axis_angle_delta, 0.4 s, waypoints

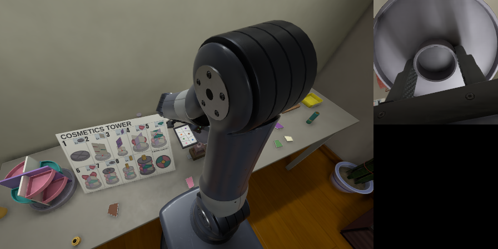R 353 -115 249, 2 -68 -73, 100 4 -1, 53. Base. Camera 10 124 760, 57 -24 -78, -39 -92 0

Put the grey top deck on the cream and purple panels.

position: -3.5 5.5 2.4; rotation: -0.99 0.04 -0.10 5.8; gripper: 4.3
base: 0.0 0.0 0.0
